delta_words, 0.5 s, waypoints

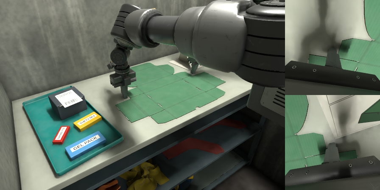R 267 509 1032, -14 96 24, 85 -1 53, 0. L -107 511 802, 0 100 0, 85 0 53, 0. Base. Camera 523, -2 54 84, 100 4 0

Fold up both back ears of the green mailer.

R left 5 down 1 near 16 tipaway 0 L right 15 down 2 near 4 tipaway 0 B500500500
